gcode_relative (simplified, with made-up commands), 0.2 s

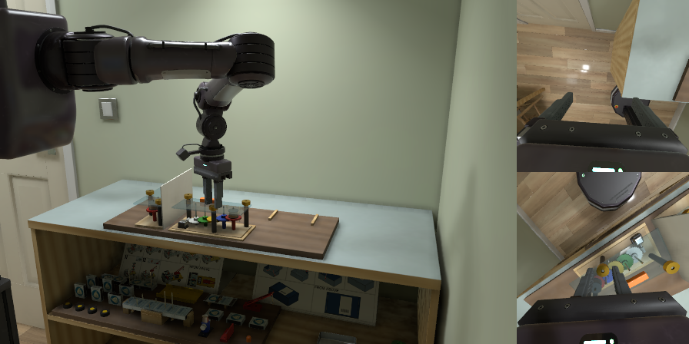R 387 -323 115, 0 1 -100, 49 87 1, 34. L 481 420 290, 0 0 -100, 0 -100 0, 110. Base. Camera -648 -799 497, 92 31 -25, 32 -95 0

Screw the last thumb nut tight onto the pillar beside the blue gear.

T1 G91 G1 X11.7 Y-11.9 Z13.8 A0.0 B0.2 C8.6 S33.6
